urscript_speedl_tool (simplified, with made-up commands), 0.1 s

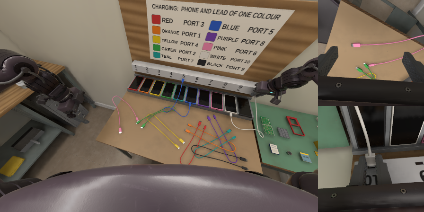R 580 487 420, 12 92 37, -96 0 30, 15. L -359 460 288, 25 97 3, -13 0 99, 110. Base. Head 0 55. Camera 638, 0 82 57, 100 0 0

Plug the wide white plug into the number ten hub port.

right: speedl(in_tool([-0.018, 0.004, 0.005, 0.00, 0.00, 0.00]), a=5)
right: rq_move(255)
left: speedl(in_tool([0.000, 0.000, 0.000, 0.00, 0.00, 0.00]), a=5)
left: rq_move(0)
set_base([-0.002, 0.001, -0.01])
set_head([0.00, 0.00])
